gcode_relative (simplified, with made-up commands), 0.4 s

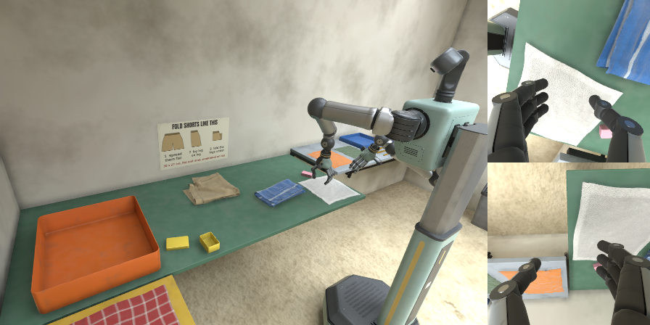R 431 -154 155, 38 2 -93, -6 100 0, 89, tips 0 -54 145, 23 53 147, 0 53 147, -23 53 147. L 483 123 109, 0 -3 -100, 94 34 -1, 65, tips 0 42 145, 23 -41 147, 0 -41 147, -23 -40 147. Base. Camera -435 1313 830, 76 -51 -42, -53 -85 7

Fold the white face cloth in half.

T1 G91 G1 X0.0 Y0.0 Z0.0 A0.0 B0.0 C0.0 S90.1
T2 G91 G1 X9.9 Y7.1 Z-15.6 A1.0 B0.9 C-13.0 S57.5
T2 M100 (thumb) 0.0 0.6 0.0
T2 M100 (index) 0.0 0.6 0.0
T2 M100 (middle) 0.0 0.1 0.0
T2 M100 (ring) 0.0 0.4 0.0
